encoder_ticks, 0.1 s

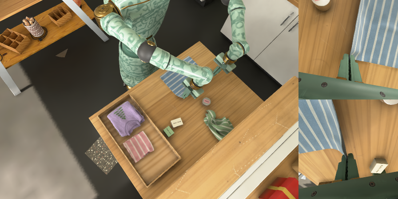R joints 115 0 -125 49 -102 104 -80, 642 -117 71, -7 -31 -95, 100 0 -8, 2. L joints 113 23 -113 63 -78 79 -81, 645 120 72, -6 -33 -94, -100 0 7, 2. Torso joints 179. Base. Camera 810 -497 1011, -28 21 -94, 62 79 -1
3361,2045,626,2605,886,3236,1136,2,3333,2305,758,2769,1161,2943,1132,2,179,0,0,2048

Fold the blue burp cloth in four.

3418,2099,647,2758,876,3216,1241,1,3374,2360,760,2894,1139,2902,1211,4,179,0,0,2048
